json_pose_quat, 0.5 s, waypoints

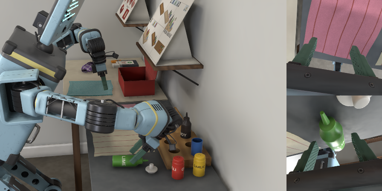R 455 -316 47, -66 9 -74, -13 -99 0, 66. L 392 231 147, 18 1 -98, 0 -100 -1, 66. Base. Camera 259 -1633 798, 16 92 -35, 99 -17 1
{"right": {"position": [0.455, -0.316, 0.047], "rotation": [0.026, -0.932, 0.062, 0.357], "gripper": 0.066}, "left": {"position": [0.392, 0.231, 0.147], "rotation": [0.004, -0.996, 0.001, -0.089], "gripper": 0.066}, "base": [0.000, 0.000, 0.000]}

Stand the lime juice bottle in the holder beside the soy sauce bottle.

{"right": {"position": [0.446, -0.314, 0.021], "rotation": [0.026, -0.932, 0.062, 0.355]}}
